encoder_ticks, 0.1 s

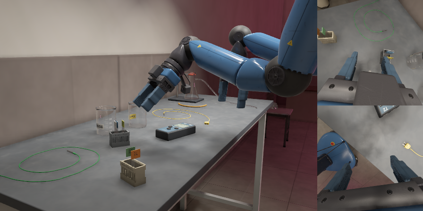R joints -28 18 94 0 -107 132, 500 13 120, 7 4 -100, 97 -23 6, 94. L joints -1 12 95 -43 -93 69, 550 361 145, 18 68 -71, 97 -25 0, 60. Torso joints 789. Base. Camera -133 842 302, 77 -61 -19, -62 -78 0
1726,2254,3116,2052,830,3547,94,2034,2190,3126,1553,989,2831,60,789,0,0,2048

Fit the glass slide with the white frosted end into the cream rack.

1726,2255,3115,2051,830,3547,94,2035,2191,3123,1554,989,2830,60,789,0,0,2048
